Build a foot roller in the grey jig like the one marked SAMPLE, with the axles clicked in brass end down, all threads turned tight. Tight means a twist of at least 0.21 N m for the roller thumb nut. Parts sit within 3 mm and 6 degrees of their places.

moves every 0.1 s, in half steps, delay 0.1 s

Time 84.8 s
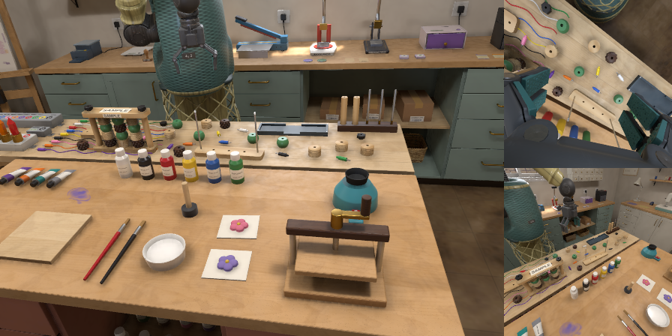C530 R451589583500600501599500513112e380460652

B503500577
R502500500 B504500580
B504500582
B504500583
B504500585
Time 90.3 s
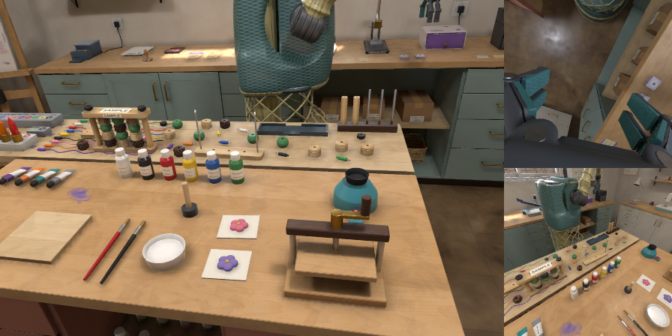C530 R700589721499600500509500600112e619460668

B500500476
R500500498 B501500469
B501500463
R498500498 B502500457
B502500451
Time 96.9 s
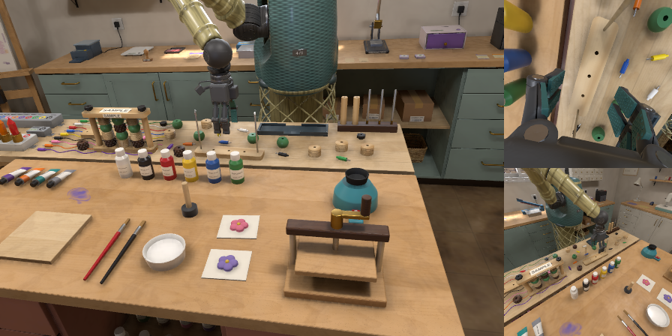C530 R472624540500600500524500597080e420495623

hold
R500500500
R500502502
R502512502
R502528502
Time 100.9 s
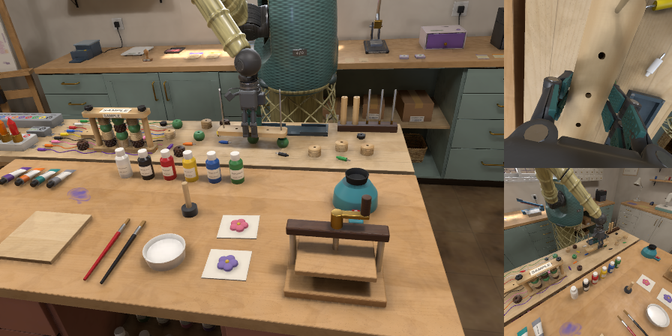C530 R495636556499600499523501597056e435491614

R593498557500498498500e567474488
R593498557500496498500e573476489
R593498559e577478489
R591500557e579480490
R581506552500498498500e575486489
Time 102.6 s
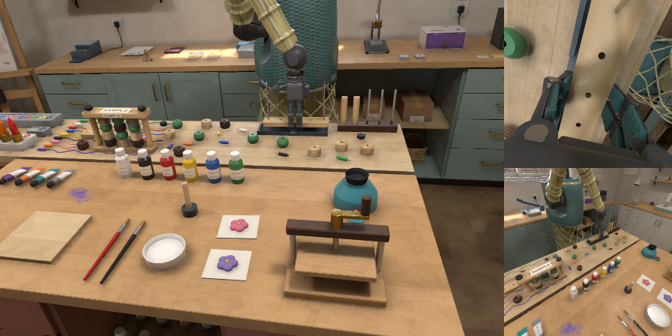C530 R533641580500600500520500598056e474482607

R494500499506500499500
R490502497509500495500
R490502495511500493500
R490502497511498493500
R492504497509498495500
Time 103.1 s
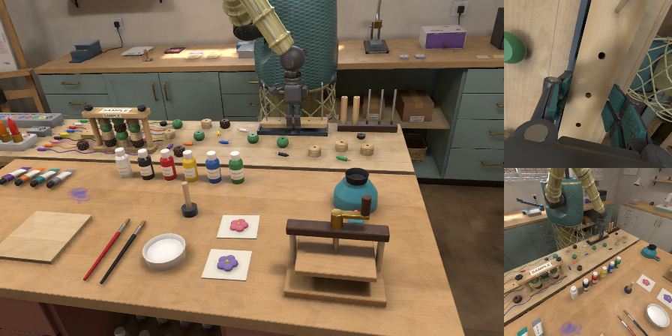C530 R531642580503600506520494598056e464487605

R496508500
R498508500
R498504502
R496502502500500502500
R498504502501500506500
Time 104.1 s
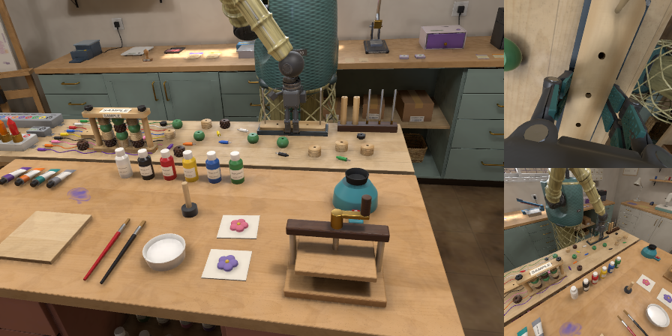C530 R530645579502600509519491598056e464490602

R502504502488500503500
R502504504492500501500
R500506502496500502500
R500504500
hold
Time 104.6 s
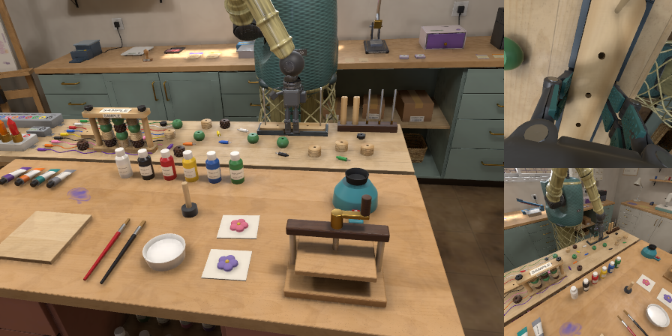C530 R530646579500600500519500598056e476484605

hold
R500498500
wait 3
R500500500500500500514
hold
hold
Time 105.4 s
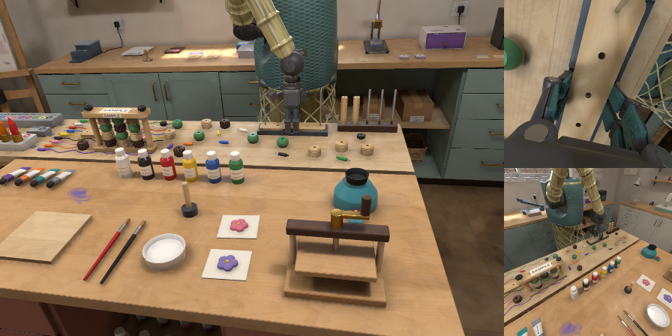C530 R530646579500600500519500598061e476484605

hold
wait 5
R500502500
hold
R502500500
hold
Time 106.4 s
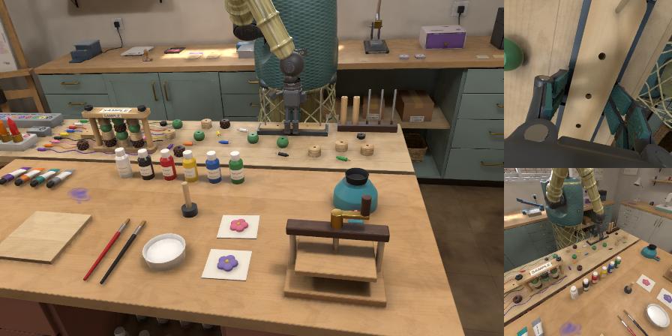C530 R530647579500600500519500598070e476485605

hold
R500492500
R500478500
R504452500
R508424501
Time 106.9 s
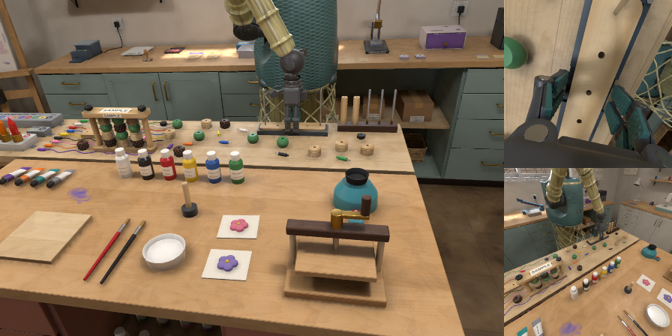C530 R530643579500600500519500598070e475483606

R516406500500506500500e451464550
R526400497500514500500e463464549
R539402494502522500500e485464547
R549406491502526500500e504466543
R539434494500520500500e494486520
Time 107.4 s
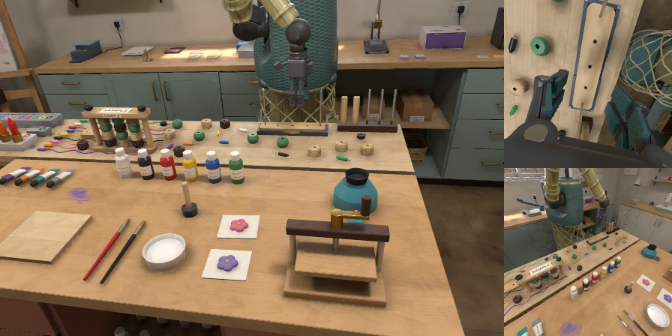C530 R537618578500600500531500595070e466474619

R518472498500510500500e469514491
Re450536473
Re445544471
Re447544471
Re449546471
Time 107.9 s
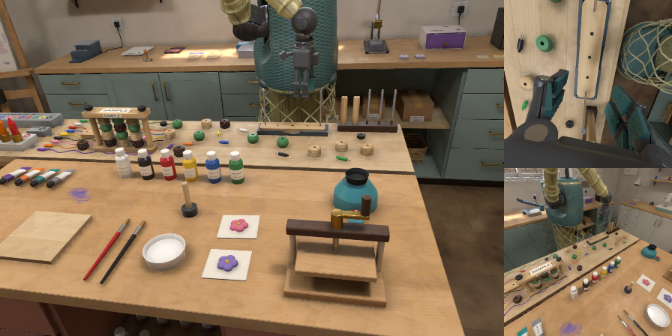C530 R540612577500600500537500593070e458477618

Re449550471
Re450552473
Re452554473
Re454556474
R502500500500500500460e458556474
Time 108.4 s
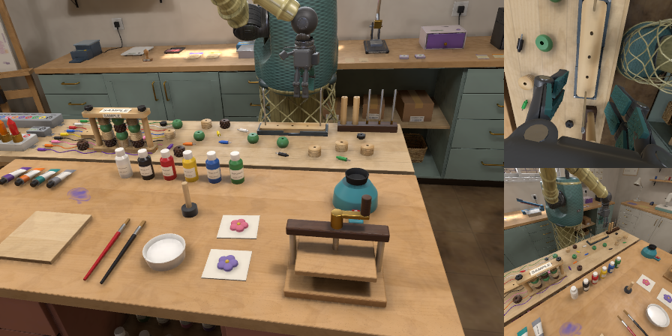C530 R540612577500600500537500593070e444490610

R520482496500508500460e490528483
R543458492500518500460e527490495
R551458493500520500472e540476498
R543472496500518500500e534480497
R537486493500522500500
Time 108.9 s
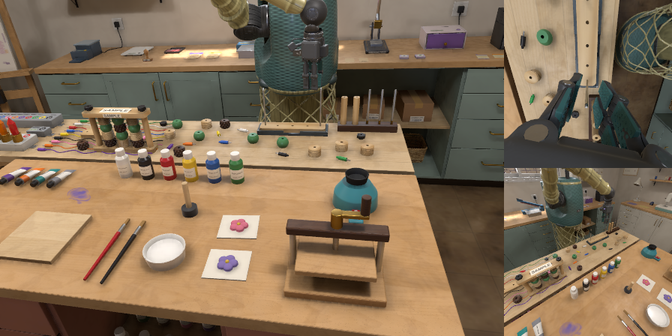C530 R549605576500600500548500588030e444495606

R545488488500528498500
R561490490500534500500
R569494489500536500500e573482489
R572498487500536500500e574488487
R570502487500538498500e576490487
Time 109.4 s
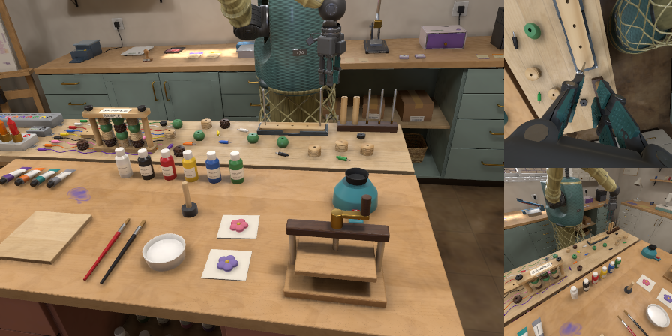C530 R562603574499600500569500573024e460489605

R571502489498538500500e577488491
R573500489498536500500
R572500487498536500500
R570500487500536498500
R571502489500536498500e575498497
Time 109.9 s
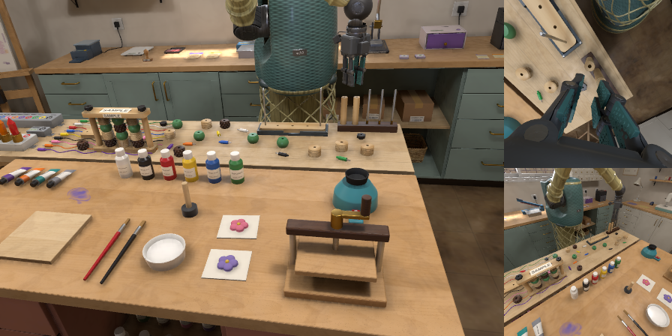C530 R581603570499600500589501545024e482486603

R572502487498536498500e574500499
R572502487498536500500e576500503
R571500489500538500500e576500505
R571500489500538498500e574502507
R570500487498536498500e564512498
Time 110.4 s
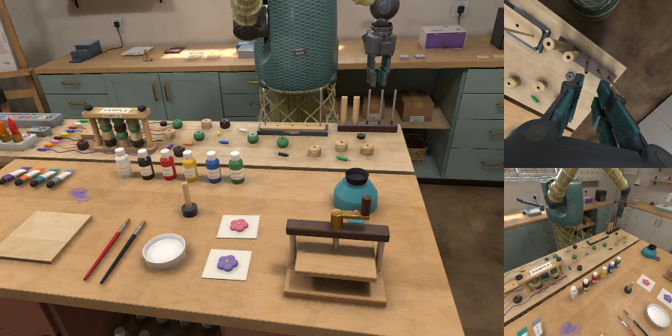C530 R602603566499600501600501508024e503486603

R561500490498532500500e553518495
R551500491500526500500
R535502495500518498500
R522500496498510498500
R510500499498506500500
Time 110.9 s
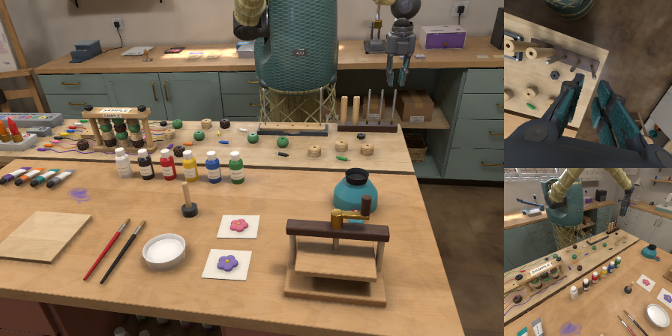C530 R615603564500600500599500484024e517489603

R504500498500504500500
R502500500
hold
hold
R501514506
R501532508
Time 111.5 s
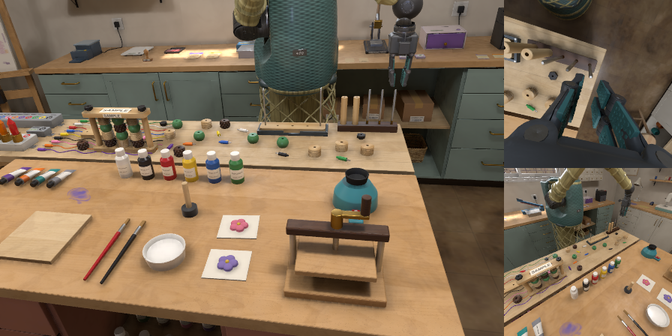C530 R617604564500600500598500481024e519489604

R501554508e513520485
R502566504e516528481
R500560500e515524485
R500542500e511518489
R500520502e507508495
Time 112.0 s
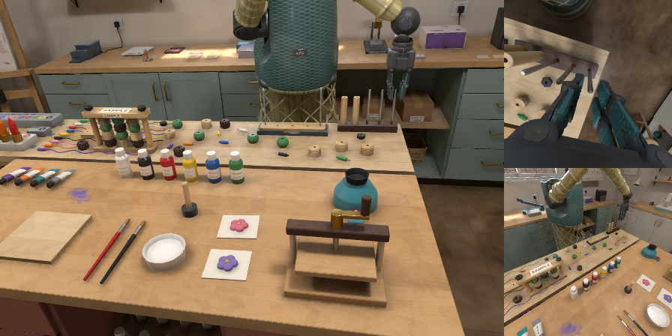C530 R617617565500600500598500481024e523494600

hold
hold
R500500500500500500476
hold
hold
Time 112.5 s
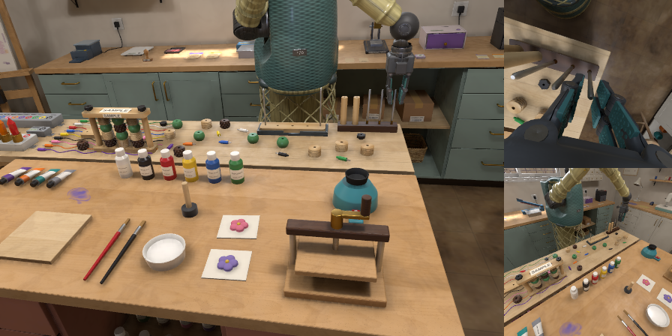C530 R617620565500600500598500481020e523495600

hold
hold
hold
R500484500
R500464500
R498434502
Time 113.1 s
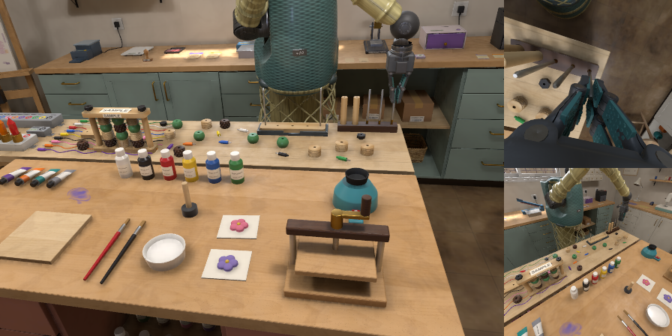C530 R617618565500600500598500481007e523495600

R496408502e470464521
R494392501e464462523
R492390501e463462527
R486390501e461460528
R476398504e455460528
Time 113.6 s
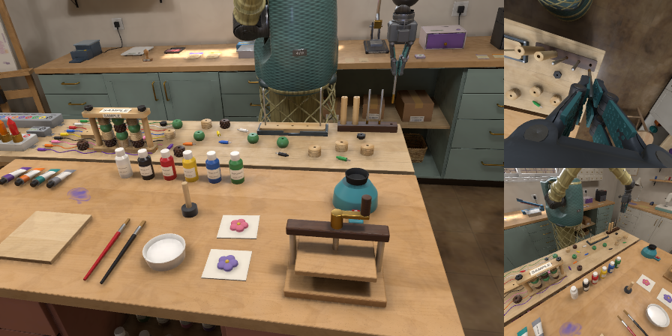C530 R615592565500600500598500481007e515485606

R445420507e437460526
R416448512e419464526
R398472512e407470523
R390486514e403476523
R390492514e401482525
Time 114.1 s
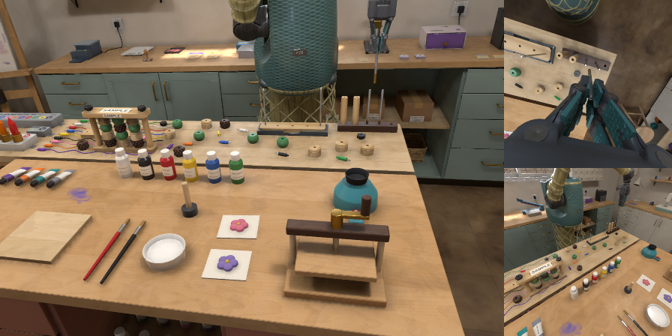C530 R596576568500600500598499481007e497475614

R388492513e401486527
R388492513e401488529
R388494513e402490533
R388498513e404496535
R388504515e404502535
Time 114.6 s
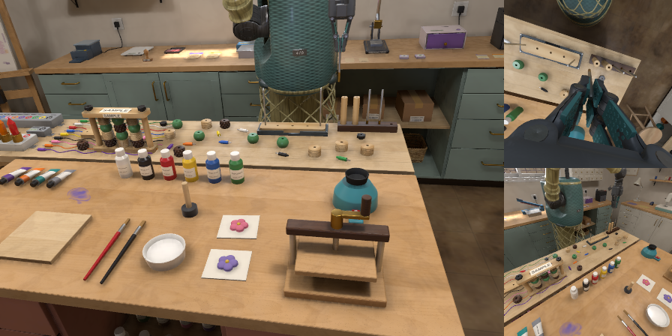C530 R566574571501600500598499481007e469471621

R390518514e409506531
R394536512e415512524
R405554511e426518517
R412566512e437522510
R417574510e443524507
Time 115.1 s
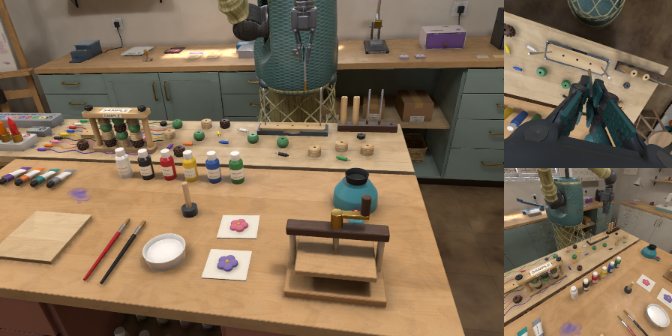C530 R538583575501600500598499481007e445473629

R421576510e447526503
R425574511e451528503
R429566509e455526504
R447550507e468520503
R469530505e482510500
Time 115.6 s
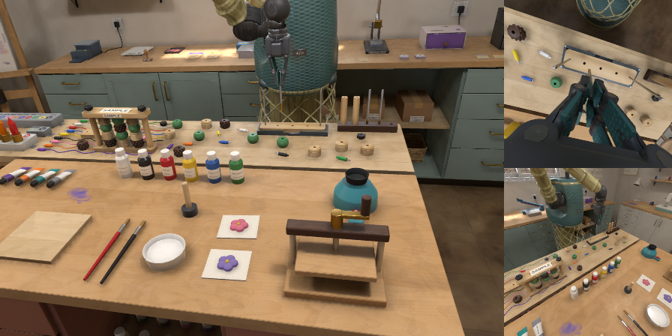C530 R519601577500600500598500481007e431481630

R488514501
hold
hold
hold
R502512504
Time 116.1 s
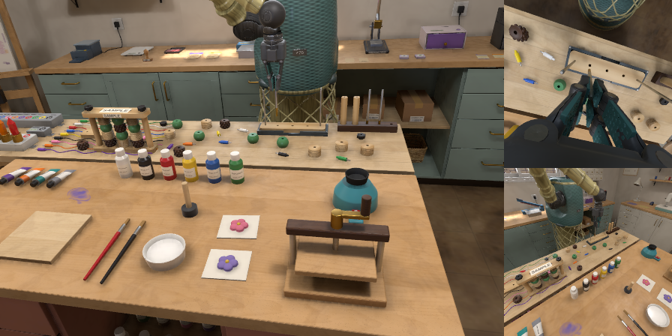C530 R515605577500600500598500481007e428482630

R501528506
R503540506
R503544506e510512477
R502538504e508514479
R500528502e507508485
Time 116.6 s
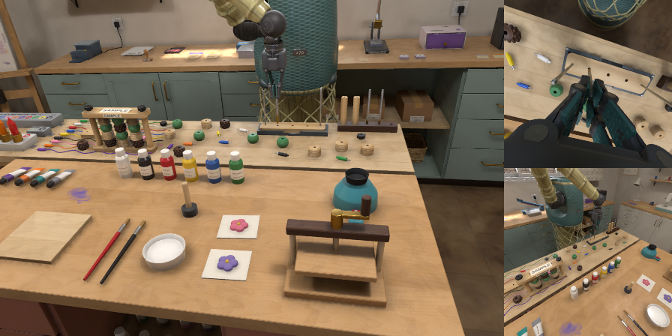C530 R515614579500600500598500481007e431484626

R502514502e505504492
hold
hold
R500498500
hold
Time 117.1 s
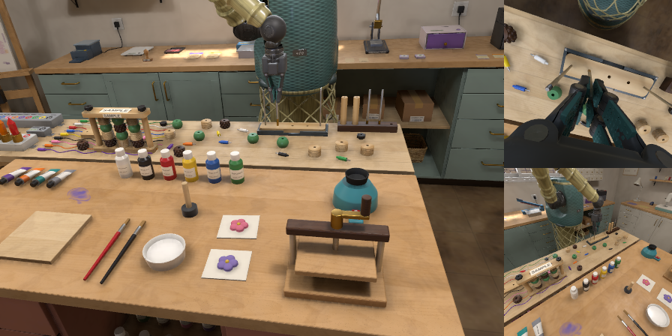C530 R515617579500600500598500481007e432485624

R500504500
R500510500
R502512500
R502510500
R500510500
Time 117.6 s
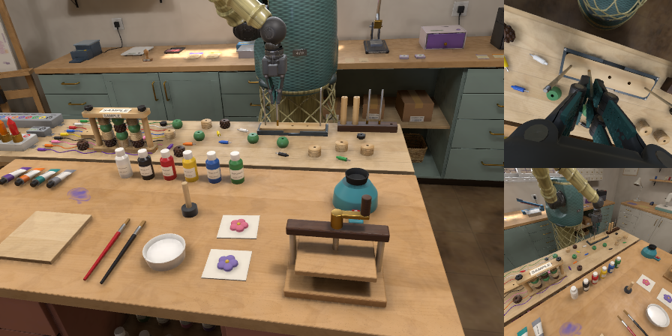C530 R515618579500600500598500481007e432485623

hold
hold
R500508500
hold
R500514500
R500520500
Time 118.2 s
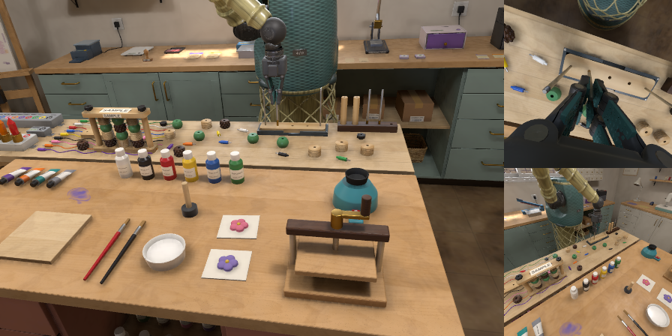C530 R515618579500600500598500481007e433485623

R500518500
hold
hold
hold
R500500500
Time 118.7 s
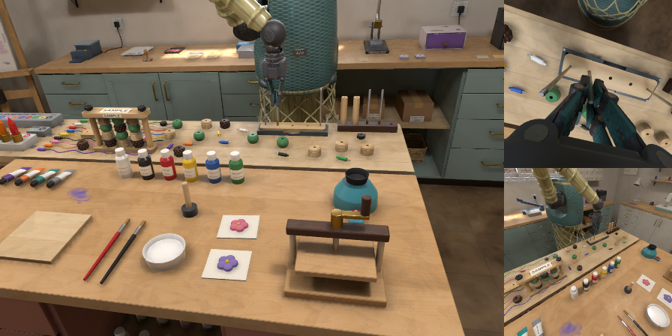C530 R515620579500600500598500481007e433486622

hold
hold
hold
R500500500500500500517
hold
hold
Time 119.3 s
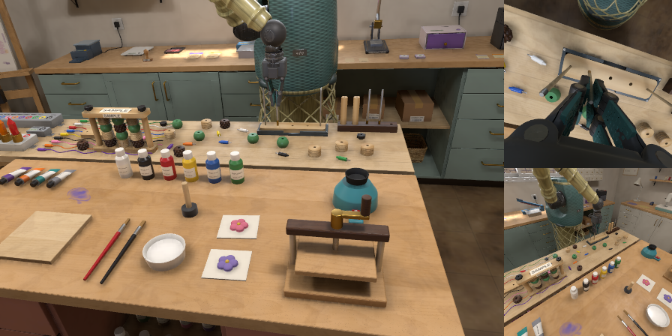C530 R515620579500600500598500481007e433486622

hold
hold
hold
R502488500
R502472500
R502442500e483484533
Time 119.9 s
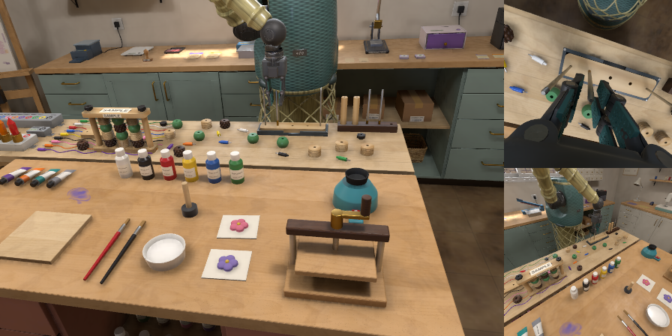C530 R515618579500600500598500481024e433485622

R508418501e480480540
R533422495e506478525
R561444492e539478496
R590472486e569482468
R606492482e591488452
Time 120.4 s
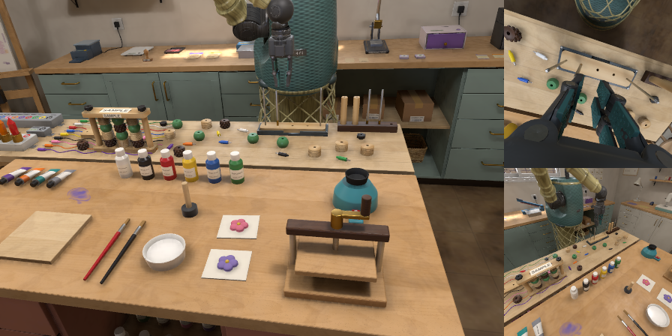C530 R524601578500600500598500481024e434480629

R612502485e597494449
R612502485e597498453
R612502485e597500457
R612502485e594504459
R612504483e594508461
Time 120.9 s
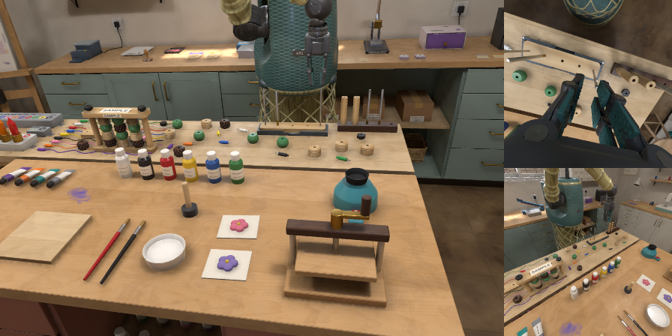C530 R554601574499600500598501481024e460478616

R612506485e594512465
R612506485e593516469
R608506484e591518471
R600506485e583518476
R586506488e570518481
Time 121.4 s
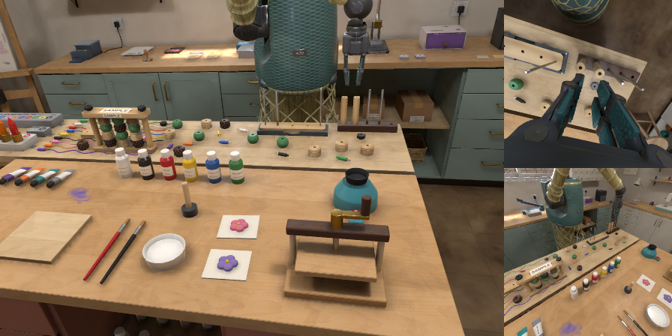C530 R583602569499600501598501481024e486481607

R561504492e549514487
R537502493e529510493
R518502496e514506497
R508502499e506502499
R504500498e502500500
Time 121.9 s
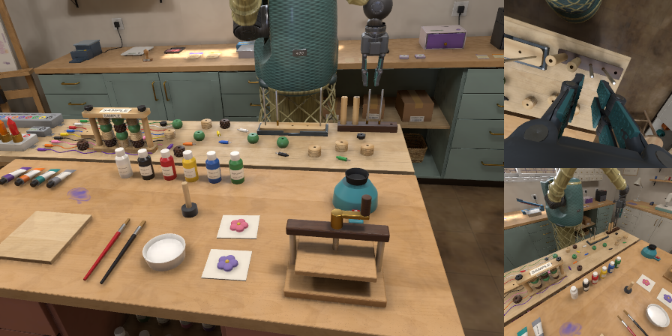C530 R596603568500600500598500481024e499485604

hold
hold
hold
R500508504
R501518508
R501534510
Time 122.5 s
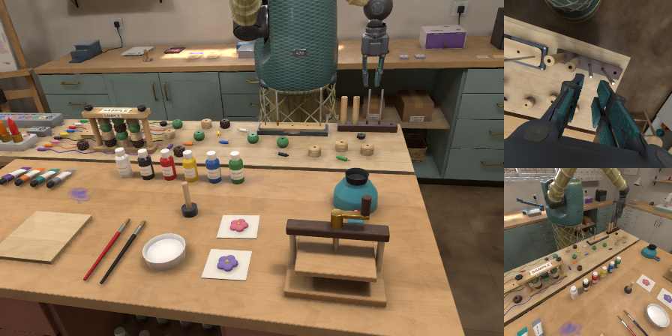C530 R596604568500600500598500481024e499485604

R501548508e515516485
R500556504e516522481
R500554500e518520484
R500540500e513516487
R500526500e509510493
